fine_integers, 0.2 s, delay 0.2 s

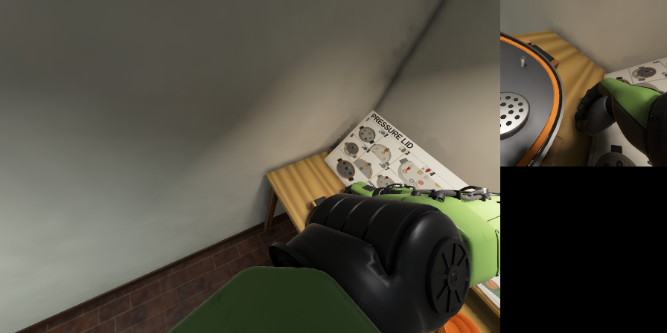R 137 -614 17, 0 1 -100, 98 -21 0, 18, tips 15 31 124, 25 65 125, 7 63 125, -10 41 60. Base. Head -37 54. Camera 108 -44 785, 46 -35 -81, -61 -80 0
13666,-61367,1737,-24453,-19665,-74,1802,1508,3092,12423,2453,6451,12528,661,6338,12505,-1033,4059,5988,0,0,0,-6498,9496

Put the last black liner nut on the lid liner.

13713,-61406,3752,-22997,-21116,-83,322,1699,4619,11928,2288,5494,12259,620,5564,12221,-1033,4157,5748,-5,0,-1,-6496,9492
